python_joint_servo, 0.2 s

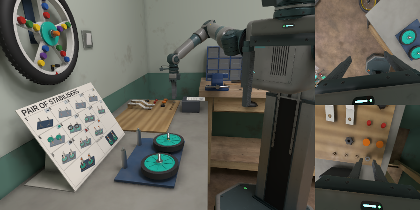R joints 65 125 -99 122 87 -57 41, 153 -657 59, 0 0 -100, -70 -72 0, 38. L joints 107 52 -89 106 104 -100 71, 562 299 304, 0 0 -100, 26 -97 0, 128. Torso joints 678. Base. Camera 978 519 442, -48 -83 -29, -86 51 -4
right.servo_j([1.129, 2.177, -1.724, 2.130, 1.510, -0.998, 0.720])
right.gripper.move(0.038)
left.servo_j([1.862, 0.902, -1.562, 1.858, 1.810, -1.746, 1.238])
left.gripper.move(0.128)
torso.move(0.678)
base.move(0.000, 0.000, 0.000)

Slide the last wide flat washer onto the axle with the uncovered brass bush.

right.servo_j([1.132, 2.144, -1.787, 2.113, 1.466, -0.945, 0.746])
